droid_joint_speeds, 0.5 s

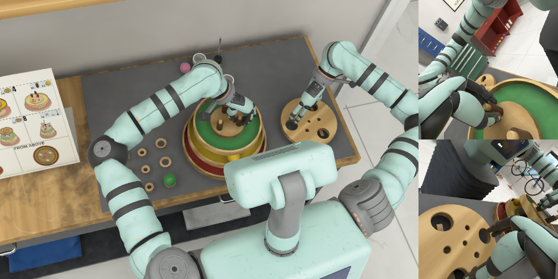R joints 54 79 -32 97 156 -110 -48, 467 -312 66, 0 0 -100, -39 92 0, 78, tips 13 -6 104, 18 85 106, 4 85 105. L joints 103 35 -63 90 137 -81 -15, 461 -86 162, 1 -2 -100, 39 92 -2, 13, tips 13 -26 105, 20 -51 106, 5 -52 105. Torso joints 136. Base. Camera -42 256 1226, 40 -20 -89, -36 -93 5

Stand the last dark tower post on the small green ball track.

[0.00, 0.00, 0.00, 0.00, 0.00, 0.00, 0.00, 0.03, 0.000, 0.000, 0.000, 0.000, 0.000, 0.000, 0.000, 0.000, 0.000, 0.11, 0.07, 0.05, 0.00, 0.16, -0.11, 0.07, 0.65, -0.001, 0.022, 0.001, 0.000, -0.023, 0.000, 0.000, -0.020, 0.000, 0.000, 0.000, 0.000, 0.000]
